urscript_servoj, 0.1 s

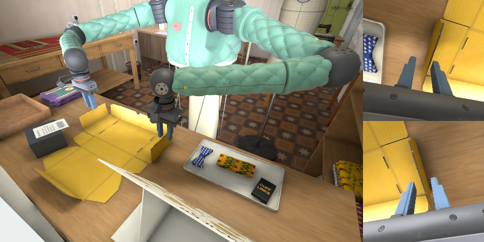R joints 74 36 -82 107 77 -90 63, 729 -65 944, 0 3 -100, 12 -99 -3, 28. L joints 74 65 -84 118 80 -84 65, 662 342 944, 1 -2 -100, 21 -98 3, 28. Torso joints 719. Base. Camera 1024 727 1390, -62 -52 -59, -65 76 0
servoj([1.2955, 0.6289, -1.4377, 1.8694, 1.3492, -1.5682, 1.0994]) # right
rq_move(190) # right
servoj([1.2873, 1.1427, -1.4574, 2.0654, 1.3935, -1.4687, 1.1305]) # left
rq_move(190) # left
set_torso([0.719])
set_base([0.000, 0.000, 0.0000])

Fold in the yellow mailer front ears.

servoj([1.2801, 0.6397, -1.4239, 1.9204, 1.3044, -1.5760, 1.3343]) # right
rq_move(176) # right
servoj([1.2737, 1.1531, -1.4453, 2.1107, 1.3551, -1.4717, 1.3668]) # left
rq_move(176) # left
set_base([0.000, 0.000, 0.0003])
